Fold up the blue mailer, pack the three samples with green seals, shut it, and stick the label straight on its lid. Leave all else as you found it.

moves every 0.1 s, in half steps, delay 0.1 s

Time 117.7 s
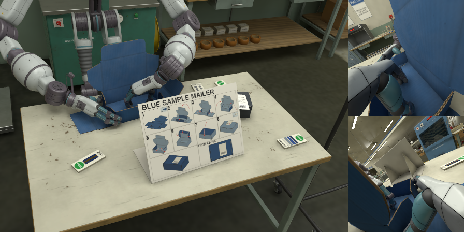C539 R448749565579544544551494414119t520457631i529658631m506652640e311701636 L480749580491598516593503537063t521484653i530403654m507397654e532696686

Rt501503502m500496502
R504504493 Lt501497500i500499500
Rt501505503i500497503m500497502
Rt501505504i500496503m500497502
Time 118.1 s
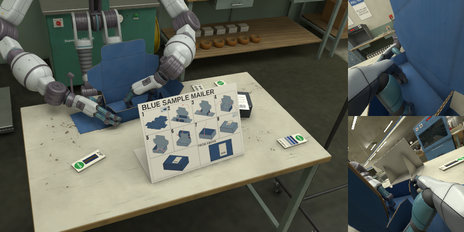C539 R448749564579544543551494414119t520458632i529657632m506650641e311701636 L480749580490598516593503537063t521484653i530403654m507397654e532696686

Rt501506504i500496503m500496502
Rt501507505i500495503m500496502 Lt501495501i500501500
Rt501507505i500495504m500495503
Rt502507505i500495504m500495502
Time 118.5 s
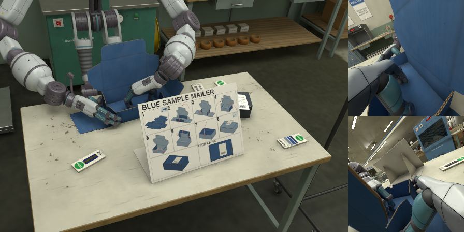C539 R448749564579544543551494414119t520462635i529654635m506648643e311700636 L480749580490598516593503537063t521484653i530403654m507397654e532696686

Rt502507504i500495503m500495502
Rt501507504i500494503m500494502
Li500499500
Ri500496502 Lt501496500
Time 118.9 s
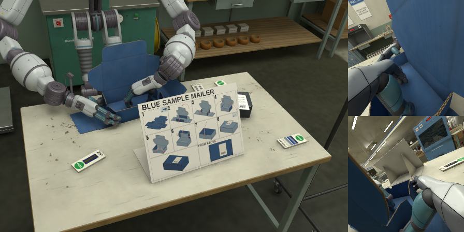C539 R448749564579544543551493414119t520465637i529651637m506647644e311700636 L479749580491598516593503537063t521484653i530403654m507397654e532696686

hold
hold
hold
hold
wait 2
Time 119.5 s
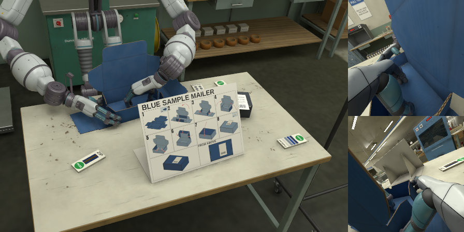C539 R448749564579544543551493414119t520465637i529650637m506646644e311700636 L479749580491598516593503537064t521484653i530403654m507397654e532696686

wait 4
R506498501
R506488501
R506480501e484480488
R506476501t505504503i501499501m502494502
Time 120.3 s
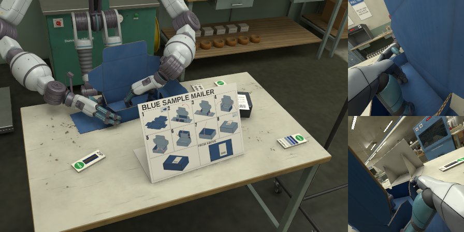C539 R448748564579544544551494414119t517466637i529650637m504647644e310700635 L480749580491598516593503537064t521484653i530403654m507397654e532696686

hold
R506498501t506500501i500502500m501496502
hold
hold
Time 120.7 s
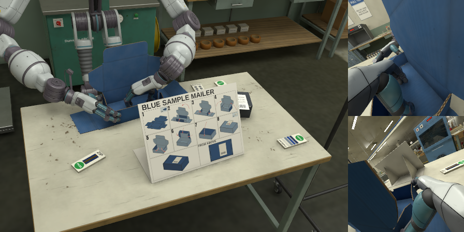C539 R448744564579544543551494414119t518467638i529650638m505646644e309697634 L480749580491598516593503537064t521484653i530403654m507398654e532696686

Rt505501501i501498501m501495501
hold
hold
Rt504502502i500498501m501495502
R506502501
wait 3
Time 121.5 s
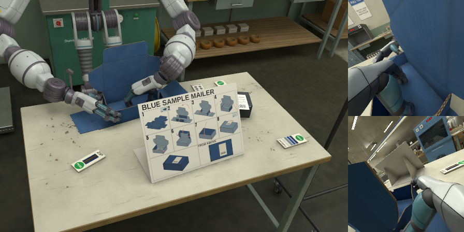C539 R448744564579544543551494414119t520466639i529650639m505646645e309697634 L480749580491598516593503537064t521484653i530403654m507398654e532696686

Ri500498502m502494502
hold
hold
Rt503503502i500496502
Rm501494502
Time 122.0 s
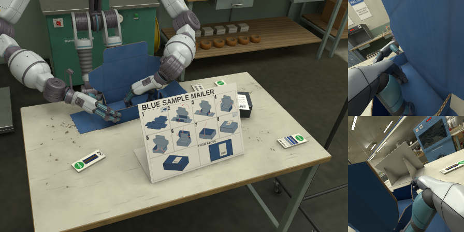C539 R448744564579544543550494414119t520466639i529649640m505645645e308697634 L480749580491598516593503537064t521484653i530403654m507398654e532696686

Rt503504503i500496502
Rm502493502
R506504501i500496502
R508508502t502504502i500495502m502492502
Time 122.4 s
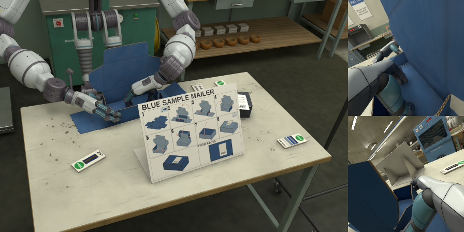C539 R448744564579544543550494414119t520468641i529647640m505645646e308697634 L480749580491598516593503537064t521484653i530403654m507397654e532696686

R509514504t500504502i500494503m501492503
R512518509t500502501i500498501m500497501
R514522511t499501500i500501500m499500500
R514524511500496502500t499500500m499500500
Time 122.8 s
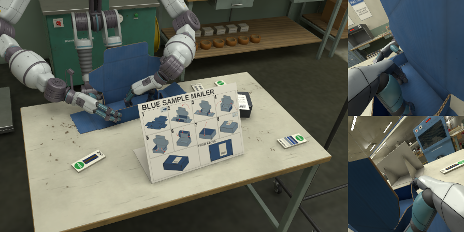C539 R449745564580544542550493413119t522469642i529646641m506644646e309698634 L480749580491598516593503537064t521484653i530403654m507398654e532696686

R514524511t499501500i500497502m499498501
R516524510500496500500t499500500i500496502m499498501
R518526512i500495503
R518524512t498496497i500497500m500501498 Lt501495500i500501500
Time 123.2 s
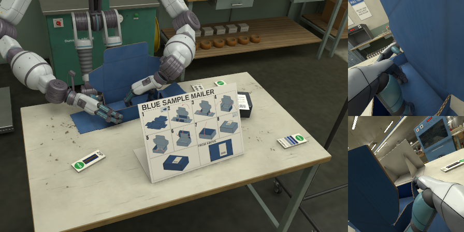C539 R450747565579544543551493414119t523470642i529652638m505646645e311699635 L479749580491598516593503537064t521485653i530403654m507398654e532696686

Rt498494492i500500498m500505494
Rt498491490i500504494m500511488
Rt501493491i500505494m500515484
Rt503500497i500505496m500510490 Li500499500
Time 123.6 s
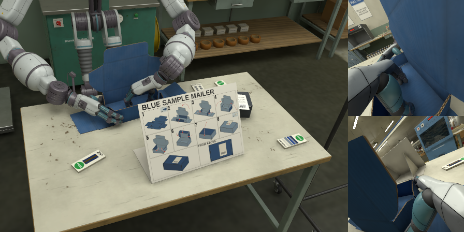C539 R450749566578544544552493415119t519458633i530656633m505652639e312700635 L479749580491598516593503537064t521485653i530403654m507398654e532696686

Rt504501499i500504497m500504497 Lt501496501
R514508501500502500500m500499502
Ri501500500 Lt501495501
Rt503500500i500498502m500495505 Lt501495500i500501500
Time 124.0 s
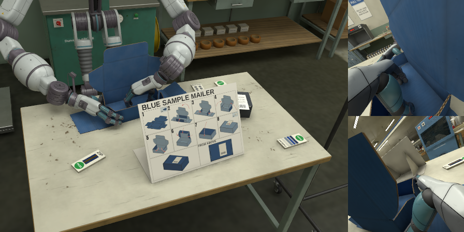C539 R450749566578544545553494415119t519455630i529662628m505661630e312700635 L479749580491598516593503537064t521485653i530403654m507398654e532696686

Rm500495505
Rm500495505
Rm500495505
Ri500499502m500495505 Li500499500
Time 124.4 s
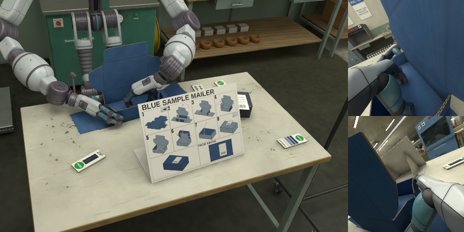C539 R450749566578544545553493415119t519455629i529661629m505656636e312700635 L479749580491598516593503537063t521485653i530403654m507398654e532696686

Rm500495505 Lt501496500
Rm500494505
Rt502501501i500498502m500499500
Rt502504504i500495503m500498500 Lt501495501
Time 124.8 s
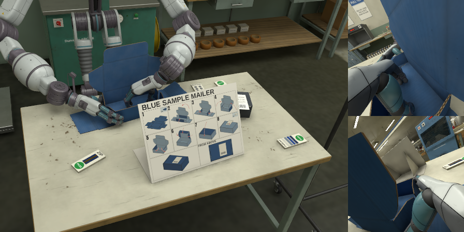C539 R450749566578544545553493415119t519455629i529662629m505651642e312700635 L479749580491598516593503537064t521485653i530403654m507398654e532696686

Rm500499499 Li500501500
Ri500497502
Rt502504503 Lt501494500
Lt501495500
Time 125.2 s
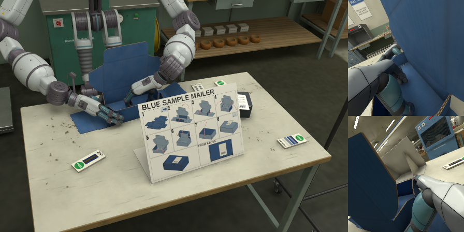C539 R450749566578544545553493415119t519455630i529659631m505651641e312700635 L479749580491598516593503537063t521484653i530403654m507398654e532696686

hold
Lt501496500i500499500
R506506499502504500500
R497504495502506500500 Lt501497500
R498504491i501499500m500498501 Lt501496500
R503504488 Lt501495500
R505504489502504502500i500501499 Li500501500
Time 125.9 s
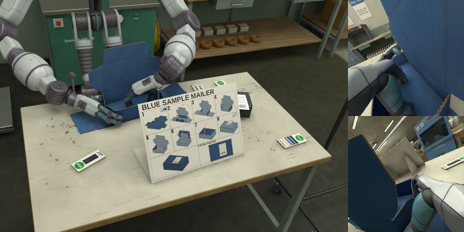C539 R450749566579544544551493414119t520456631i530658631m506651641e311700636 L480749581490598516593503537064t521484653i530403654m507397654e532696686

hold
Ri500499501
hold
Lt501496501i500499500
hold
Lt501497501
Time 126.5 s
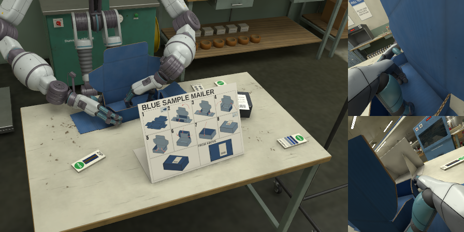C539 R450749565579544543550494414119t520455630i530658631m506650641e311700636 L480749580490598516593503537063t521484653i530403654m507397654e532696686

hold
Lt501496500
Lt501495500i500501500
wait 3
Lt501496500
Li500499500
R504500493 Lt501497500
R503490495
R503482495
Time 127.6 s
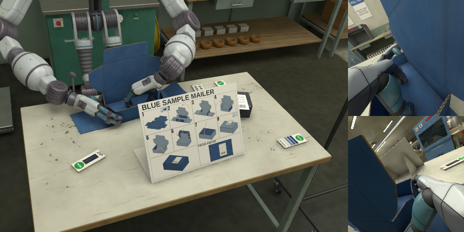C539 R450749565579544543550494414119t519455630i530658631m505650641e311700636 L480749580490598516593503537064t521484653i530403654m507398654e532696686

R505478495t502503502 Lt501495501
R505482497 Li500501500
hold
R505500495 Lt501494500
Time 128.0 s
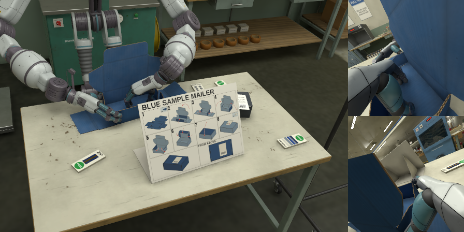C539 R449744565579544543550494414119t519456631i530658632m505650641e309698634 L480749580491598516593503537064t521484653i530403654m507398654e532696686

Lt501495500
Rt503502502
Lt500496500i500499500
Lt500497500
hold
Rt503502501
Lt501495500
Li500501500
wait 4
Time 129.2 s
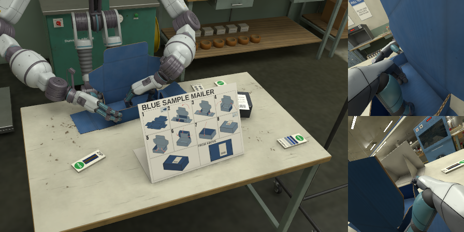C539 R449744565579544543550494414119t519456630i530658632m505650641e309697634 L480749580490598516593503537063t521484652i530403654m507398654e532696686

R505508497500500500500 Li500499500
R505512497 Lt501496501
R505518497
R505520497502498500500t500503502e507504497
R505522497t498503502 Lt501495500
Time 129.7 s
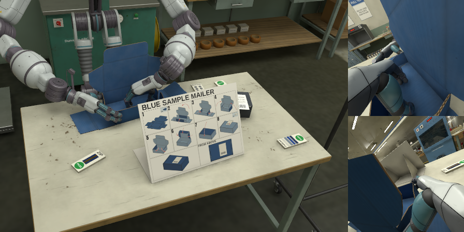C539 R449745565579544543551493414119t522455630i530658632m506650641e310698635 L480749580491598516593503537064t521484653i530403654m507398654e532696686

R505520497 Li500501500
R502520498500500500500
R502518498498498500500t499502501
R505516497t500501500m500499500
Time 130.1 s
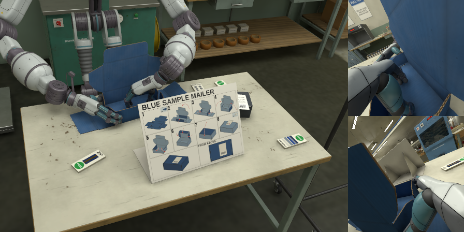C539 R449748565578544544552494415119t521456631i530658632m506650641e311700635 L480749580491598516593503537063t521484653i530403654m507397654e532696686

R505510497t501499500m500500499
Rm500501499 Lt501496501i500499500
Rm500502499
Rm500502499
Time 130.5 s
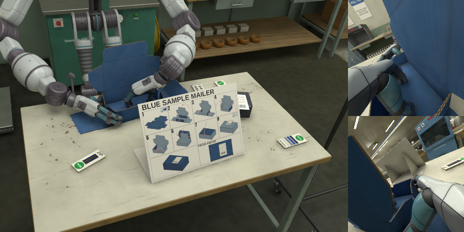C539 R449749565578544545552493415119t521455630i530658632m506651640e312701635 L480749580490598516593503537063t521484653i530403654m507397654e532696686

hold
Rm500501499
Lt501495500i500501500
Rt500501499
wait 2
Lt501496500i500499500
Lt501497500
Ri500502499m500498502
Rt501500500m500495504
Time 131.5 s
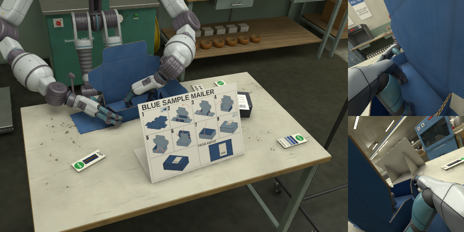C539 R449749565578544545552493415119t521456630i530658631m506653639e312701636 L480749580491598516593503537064t521484653i530403654m507398654e532696686

Rm500495504 Lt501496500
Rm500499500 Lt501495500i500501500
Rt500504504i500497502m500499500
Rt500505504m500499499
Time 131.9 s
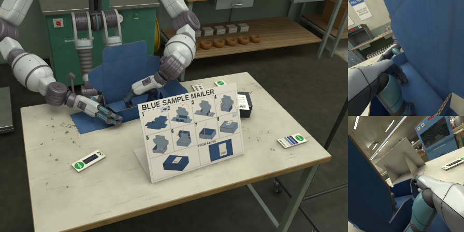C539 R449749565578544545552493415119t521455629i530660630m506650641e312701635 L480749580490598516593503537064t521484652i530403654m507398654e532696686

hold
Rm500498500
Rm500498501 Lt501496501i500499500
hold
hold
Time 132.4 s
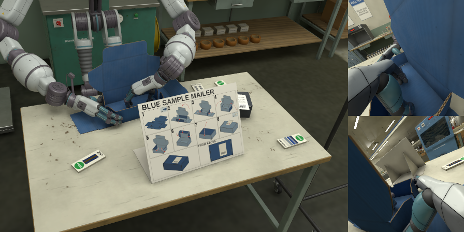C539 R449749565578544545553493415119t521457631i530658632m506650641e312701636 L480749580490598516593503537063t521484653i530403654m507398654e532696686

R495504493502504502500
R488502489502506502500 Lt501495500i500501500
R491502486t499504503i500497503m500496503
R499504487t499503502i500496503m500495503
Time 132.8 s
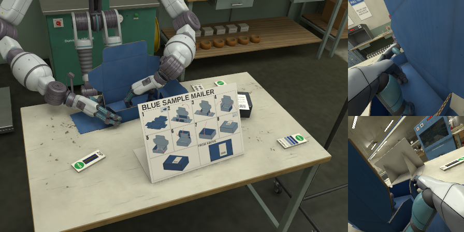C539 R448749564578544543551494414119t521459632i530657632m506650641e311700635 L480749580491598516593503537063t521484653i530403654m507397654e532696686

Rt500505503i500496503
Rt501506504i500496503m500495502 Lt500496500i500499500
Rt501506504i500496503
Rm500495502 Lt500497500
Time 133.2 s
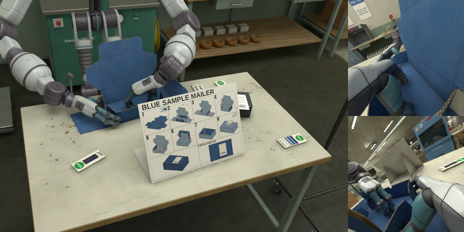C539 R447749563579544543551493414119t520462635i530653635m506648643e311700635 L480749580490598516593503537063t521484653i530403654m507397654e532696686

Rt501505503i500497502m500495502
R505506497502502500500m500494502 Lt501495501
Rt500505503i500498501 Li500501500
Ri500498501m499494502
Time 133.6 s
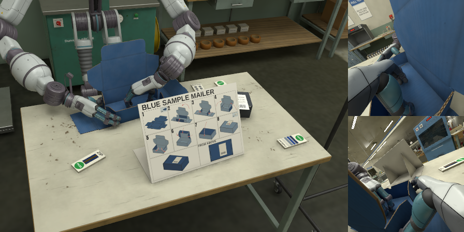C539 R447749563579544543551494414119t521465637i530650638m506646644e311700635 L480749580490598516593503537064t521484653i530403654m507398654e532696686

R504506499t501504503 Lt501494500
Lt501495500
hold
Ri500499501 Lt500496500i500499500
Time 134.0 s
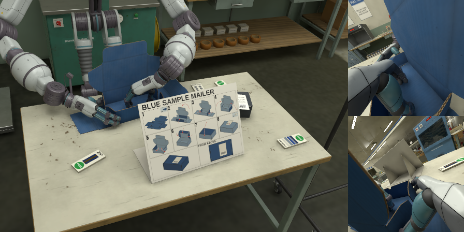C539 R447749563579544543551494414119t520466638i530649639m506645645e311700635 L480749580491598516593503537063t521484653i530403654m507398654e532696686

R504506499 Lt500497500
Ri500498501m500494502
Rt501504502m500493502
Rt501505503 Lt501495500
R504498499i500497501 Li500501500
R504488499t501506504i500497502m499492503
R504480499
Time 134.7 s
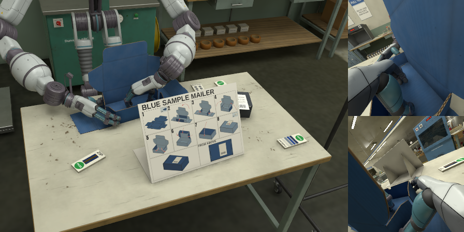C539 R447748563579544543551494414119t520467639i530648639m506645645e311700635 L480749580490598516593503537064t521484653i530403654m507398654e532696686

R504476499t503506503i500497502m501491503
R504484499t502509504i500493504m502488504
R502494498t502510505i500492505m502486505 Lt500496501i500499500
Rt502511506i500492505m502486505
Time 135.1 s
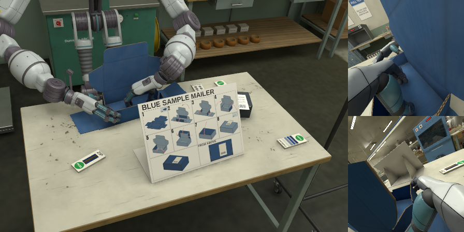C539 R448744563579544543550494414119t520472642i529645641m504643647e309697634 L480749580490598516593503537063t521484652i530403654m507397654e532696686

Rt502513505i500492504m502485504
Rt502514506i500492504m502485504 L502536509t500494500i500502500
L500496510t501489499i500505499m499505500
Rt502513505 L497440514t501484499i500508499m499507500
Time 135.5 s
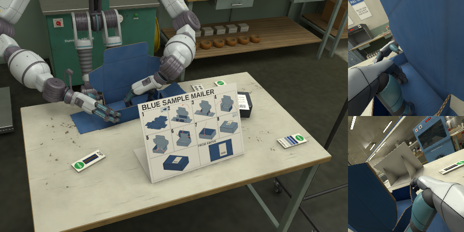C539 R447744563579544543550494413119t520473643i529643643m504642648e308697634 L480749580491598516593503537063t521484653i530403654m507398654e532696686

Rm501485503 L493386511t500503500i500497500m499502500e533468501
L495362511i500494501
Rt498513504 L512384521501498504500
L520432519501496504500
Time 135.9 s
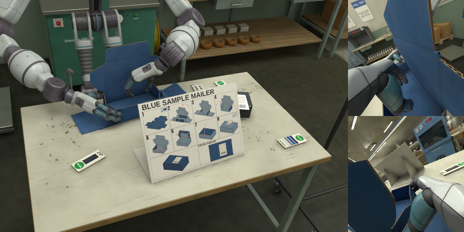C539 R448743562579544543550493414119t523474644i529642644m506641649e308697634 L479729583489598517593504538055t521479653i530404654m506402654e538691686

L514478509
Rt497511504i501494502m499484503 L503502503502500502500
hold
hold
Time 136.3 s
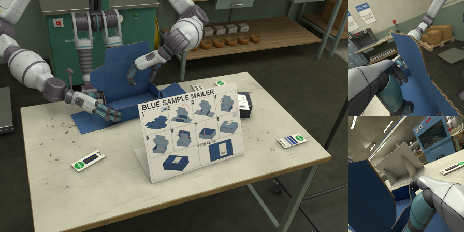C539 R448743563579544543550494414119t522474644i529642644m507642649e308697634 L481720585487598516592505539060t521483653i530402655m505401654e542689688

R498502502500500500500 L506484508500498502500
R495502505t496511503 L523470517499496504500
L561468537496492507500
L598478555493488511500
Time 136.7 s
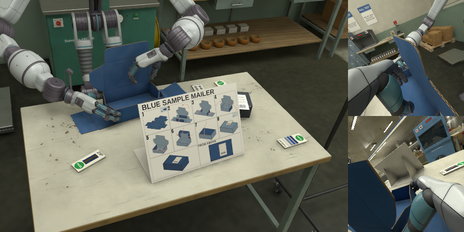C539 R447743563579544543550493414119t522474644i529642644m506641649e308697634 L483716586486598515591507540061t521483653i530402655m505401654e544688690

Rm500483504 L617488563493486513500
R502504502 L615502563493486511500
L603536560495490505500
L592568556498496498500
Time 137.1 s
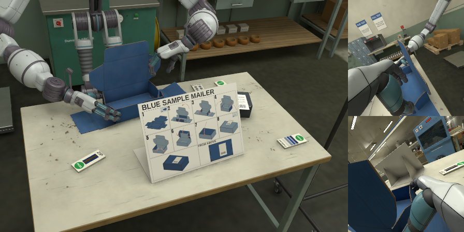C539 R447743563579544543550494414119t522475644i529642644m506642649e308697634 L505712598477597508586516548061t521483653i530402655m505401654e554686711

Rt495509503i502494502m500482503 L588586555499498494500
L588586553497500493500
L588586555497500493500
L588584557499498494500e512490556
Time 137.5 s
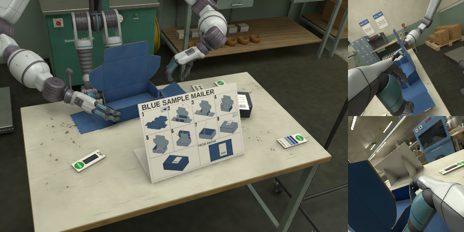C539 R447743563579544543550494414119t521474644i530642644m507642650e308697634 L524728610480598505585515550061t521483653i530402655m505401654e558686727

L588586557500498492500
L581580551497498493500
L550552532
L518518512
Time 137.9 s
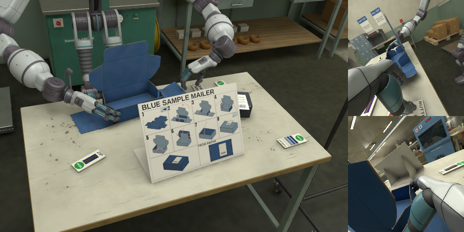C539 R447743563579544543550494414119t521474644i530643643m507642650e308697634 L543745621484599503585513550061t521483653i530402655m505401654e559685738

hold
L500514500t500509502
Lt500510502
Lt500511502
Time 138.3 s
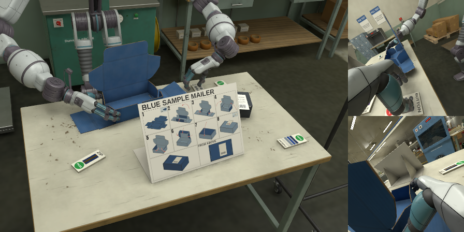C539 R447744563579544543550494414119t521474644i530643643m507641650e308697634 L545746623486599503585511551055t521477652i530402655m505401654e560684739

L498512500t500507501i500501500m500501500
L498484500500500502500t500503501m500500501
L493454496t500497500i500504500m500501500
L459442472496500507500t501484498i500510499m500504500
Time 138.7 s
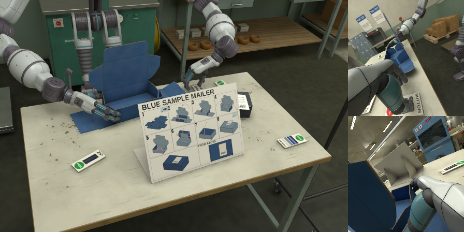C539 R447744563579544543550494414119t521474644i530643643m507642650e308697634 L545745623486599504586510551057t521480653i530402655m505402654e560684739

L417460450493500513500t501478496i500513498m501507499
Rt497509503m498482504 L394484441493500515500t500502500i500501500m500502500
L395492437493498513500t499507502i500499501m500503501
L403516441496498509500t499508502i500500501m500504501e466538453
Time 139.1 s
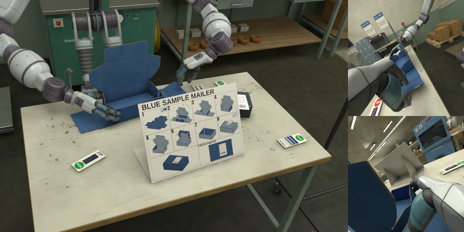C539 R447744563579544543550494414119t521474644i530643643m507641650e308697634 L531736614479598500585518550033t522464651i530413653m506407654e558687735

L408542446t500500501i500504500e462538452
L426546456t500498500m500506500
L442532466t501493499i500503499m500502499
L455516473498500500500t501487498i500507499m500502499
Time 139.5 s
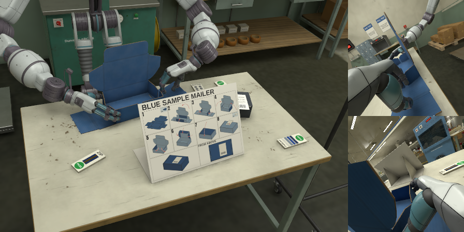C539 R447744563579544543550494414119t521474644i530643643m506641650e308697634 L512742603475597498583522550038t521471653i530413654m506413654e550695724

L454512477t500501500i500500501m500494502
L452510475m499492503
Rt504517506i499490505m503488502 L450506474t499506501i500490502
L461490481508502492500t500505500i500486501m499481504
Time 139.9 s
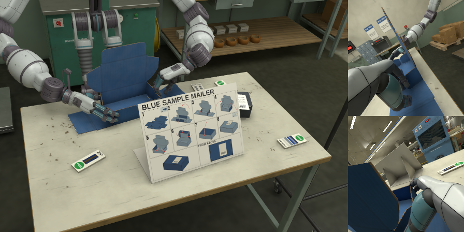C539 R445744562579544542550494413119t517474644i530644643m503642650e307696634 L505743598475597496583524551024t522468653i530421654m506425651e546697720

L474466490516504483500t500499500i500490501m499479506
L486432491519504480500t500502500i500483502m500480504
L496412491519502480500t500501500m500489502
Rt500516506m500487502 L495408493t500504500i501485501m500497500
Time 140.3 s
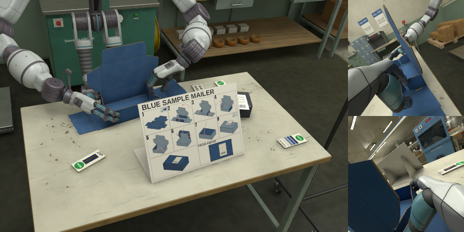C539 R447743563579544543550494414119t520474644i530645643m505643649e307697635 L500736595483598504585513551038t521470653i529415654m505408656e548694713

L499418494505500495500t500507500i500495500m500501498
L500450498i500501499m500503498
L500480500
Li500503500
